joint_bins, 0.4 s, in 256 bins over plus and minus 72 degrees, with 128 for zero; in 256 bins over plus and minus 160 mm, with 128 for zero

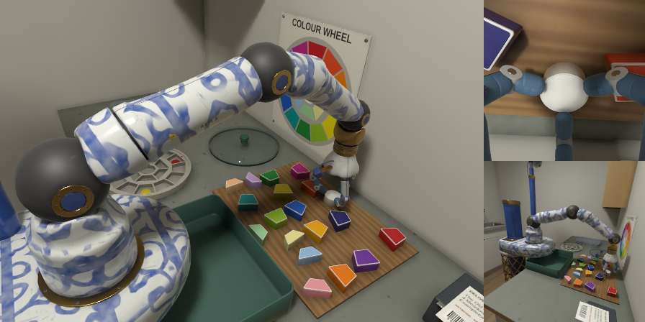R joints -2 68 3 56 -3 56 -59, 672 34 31, 0 0 -100, 44 90 0, 39, tips 0 -28 133, 24 14 132, -23 13 132. Torso joints 583. Base. Camera 71 -413 614, 45 69 -56, 85 -53 3

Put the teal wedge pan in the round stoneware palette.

128 125 128 129 128 130 128 43 128 129 128 127 127 128 129 128 127 128 128 128 128
